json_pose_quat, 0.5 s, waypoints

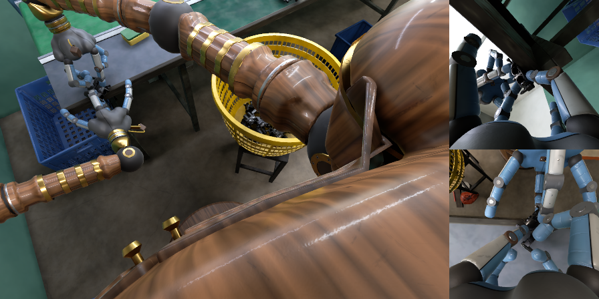R 772 37 781, -33 -3 -94, 63 73 -24, 15, tips 0 0 179, 34 0 132, 0 34 132, -34 0 132. L 732 73 764, 100 0 0, 0 0 -100, 18, tips 0 19 177, 116 0 177, 0 -18 178, -116 0 177. Camera 85 -32 1379, 34 -23 -91, -56 -83 0
{"right": {"position": [0.772, 0.037, 0.781], "rotation": [0.152, -0.356, -0.919, 0.074], "gripper": 0.015, "thumb": [0.000, 0.000, 0.179], "index": [0.034, 0.000, 0.132], "middle": [0.000, 0.034, 0.132], "ring": [-0.034, 0.000, 0.132]}, "left": {"position": [0.732, 0.073, 0.764], "rotation": [0.499, -0.499, 0.501, -0.500], "gripper": 0.018, "thumb": [0.000, 0.019, 0.177], "index": [0.116, 0.000, 0.177], "middle": [0.000, -0.018, 0.178], "ring": [-0.116, 0.000, 0.177]}}

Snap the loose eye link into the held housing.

{"right": {"position": [0.775, 0.039, 0.796], "rotation": [0.151, -0.357, -0.919, 0.071], "gripper": 0.017, "thumb": [0.000, -0.001, 0.179]}, "left": {"position": [0.733, 0.073, 0.763], "gripper": 0.004, "thumb": [0.000, -0.002, 0.164], "middle": [0.000, 0.016, 0.154], "ring": [-0.115, 0.000, 0.177]}}
